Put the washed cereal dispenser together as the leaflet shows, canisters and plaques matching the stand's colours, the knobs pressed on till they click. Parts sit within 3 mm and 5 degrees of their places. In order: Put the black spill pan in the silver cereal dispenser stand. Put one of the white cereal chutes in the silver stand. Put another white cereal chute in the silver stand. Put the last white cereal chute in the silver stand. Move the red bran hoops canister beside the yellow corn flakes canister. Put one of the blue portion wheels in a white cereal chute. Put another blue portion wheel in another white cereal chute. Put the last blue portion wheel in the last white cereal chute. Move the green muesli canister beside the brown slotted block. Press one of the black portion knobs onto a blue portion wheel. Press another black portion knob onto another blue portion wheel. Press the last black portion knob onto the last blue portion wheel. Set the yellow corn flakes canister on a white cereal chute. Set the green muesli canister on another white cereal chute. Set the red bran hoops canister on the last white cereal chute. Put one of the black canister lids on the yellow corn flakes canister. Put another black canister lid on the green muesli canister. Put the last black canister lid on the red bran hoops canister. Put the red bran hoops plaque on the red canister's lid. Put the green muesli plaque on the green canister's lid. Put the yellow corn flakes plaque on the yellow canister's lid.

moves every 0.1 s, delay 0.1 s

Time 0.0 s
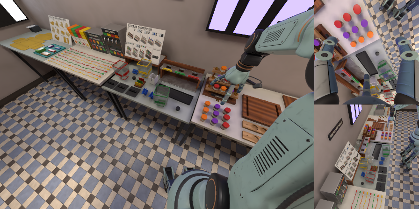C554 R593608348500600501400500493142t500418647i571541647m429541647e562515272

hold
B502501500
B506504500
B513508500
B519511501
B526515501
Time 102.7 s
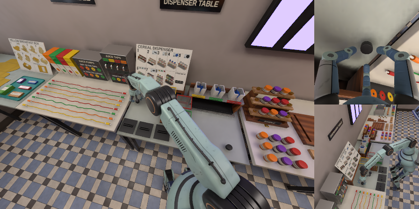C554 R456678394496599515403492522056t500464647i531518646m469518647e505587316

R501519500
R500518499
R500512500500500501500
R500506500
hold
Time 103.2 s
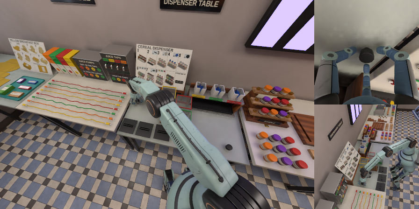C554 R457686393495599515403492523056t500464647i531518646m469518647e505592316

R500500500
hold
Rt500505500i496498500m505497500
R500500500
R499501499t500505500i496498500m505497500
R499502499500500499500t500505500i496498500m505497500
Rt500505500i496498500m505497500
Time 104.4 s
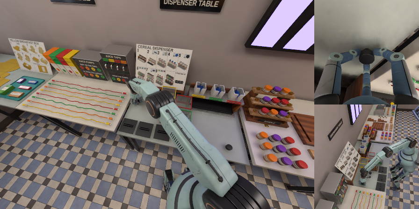C554 R456687393496599515403493523034t500476647i523514647m479512648e504593316

Rt500517492i479488489m522487487
R500499500t500524489i472484483m529483481
R501493501t500521490i476486486m524485485
R502485500500500501500t500516493i481489490m518488490
R507474499500502502500
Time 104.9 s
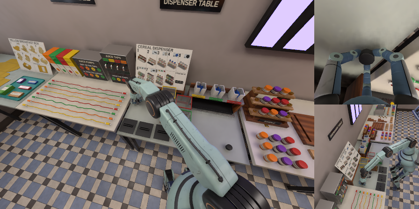C554 R457686393496599515403493523030t500477646i521512645m482511645e504593316

R512468497501505502500
R518468496502509504500m517487490
R522473494503513506500
R522476494504520509500
R521479494504525512500
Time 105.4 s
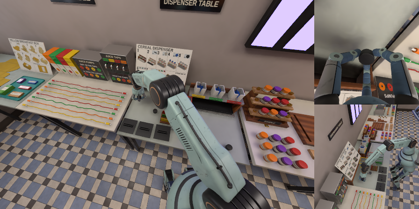C554 R464670392491598519407485535030t500477646i521512645m482511645e511570314

R520482495505529515500
R520482496506533518500
R523482496505534520500t500519491i479486488m520486488
R524481496504533521500t500521490i476485486m523484486
R520485497503526517500t500523489i474484484m525483484
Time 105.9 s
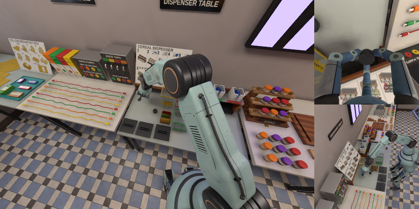C554 R475659390478590538450456575030t500477646i521512645m482511645e522548307

R515490498502518512500t500523488
R512492499502514509500
R512491499502513509500t500518492i481487489m518486490
R513491499502514509500t500516493i482488491m516487491
R520487498503519514500
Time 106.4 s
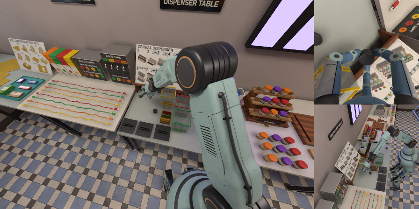C554 R484653389473581551492445583030t500477646i521512645m482511646e528539302

R528483497503525520500
R534478497504528524500t500518492i481487489m519486489
R539476496505530526500t500520490i478485487m521485487
R544475496505530527500t500522489i476484485m524483485
R548475495506530528500t500523488i474483484m525483484
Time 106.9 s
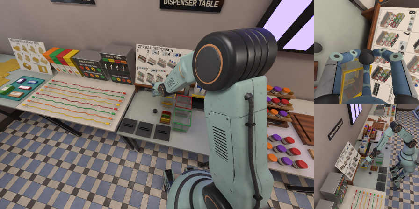C554 R500642388473566570551448569030t500477646i521512645m481511646e536531296

R552476494507529528500
R556477492508529528500i475483484
R559480491509527527500
R560484490510526525500
R559489488510524524500
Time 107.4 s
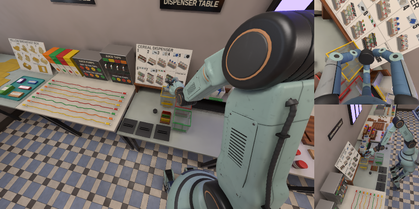C554 R530628384486544589596484523029t500477646i520512645m482511646e546524289

R559494487511522522500
R560502485513521521500
R558511483514520520500
R550522483513517518500m524482484
R540533484513514516500
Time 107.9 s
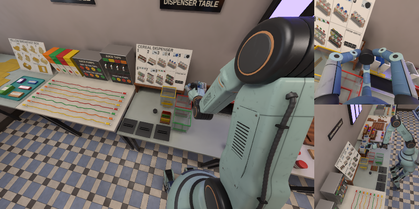C554 R564626376510522597595527484029t500477646i520512645m482511646e555528295

R528542486511510512500
R517547490508506509500
R507541494505503505500
R502529498503501502500t500517493i483486490m516486491
R500515499
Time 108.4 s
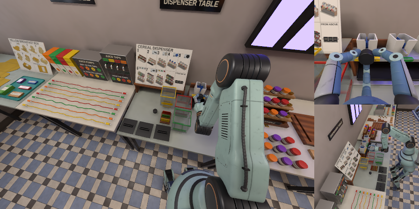C554 R578647370522509597584550476029t500477646i520512645m482510646e563555317

Rt500517492
R500501500m516487491
hold
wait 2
R501500501500501500500
R501499503
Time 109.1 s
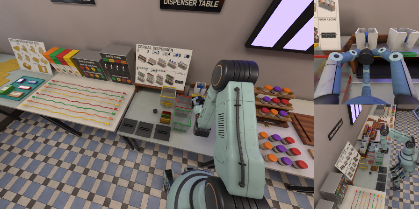C554 R578651369522508597583550477030t500476646i521511645m481510646e564560320

R501499504500501499500
R501500505
R501500505
R501500505
R501500505
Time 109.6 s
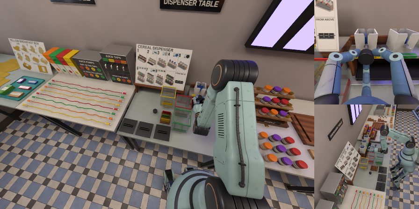C554 R579651372524507597583550476030t500476646i521511645m481510646e563560320

R501500505
R501500505
R501500505
R501500505
R502500505
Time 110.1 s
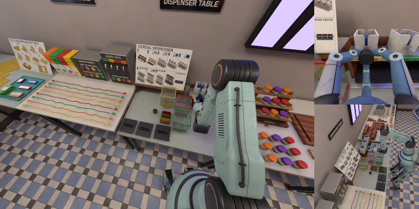C554 R579651375524507597583550476030t500476646i521511645m481510646e563560320

R502500506
R501500506
R501500505t500519492i484486491m515487492
R501500505
R502500505
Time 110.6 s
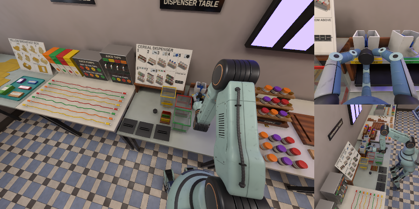C554 R580651378524507597583549476030t500476646i521511645m481510646e564559320

R502500505
R501500505
R501500505
R501500506t500521489i481485488m517485489
R500500500t500524488i477483486m521483487
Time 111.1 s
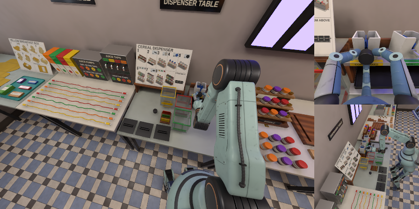C554 R581651380524507597583549476030t500476646i521511645m481510646e564559320

Ri477483485
R501501501
hold
hold
hold
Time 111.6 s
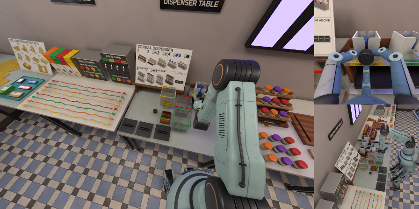C554 R580651379524507597583550476030t500476646i521511645m481510646e564559320

R500500500t500516493i484489491m514489492
Rt500504499i496497499m503497499
R500500499t500498500i501501500m499501500
Rt500497500i503502500m497502500
Rt500494500i506503500m493504500
Rt500489500i510506500m487508500
Rt500492500i507505501m490506500
R498500495t500496500m495504500
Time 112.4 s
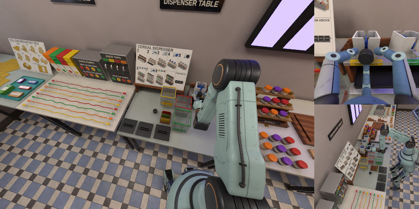C554 R580651379524507597583550476046t500468647i527515646m474514647e564559320

R496500487
R495499478
R495499470499500499500
R505503466493503498500
R520508464487507497500
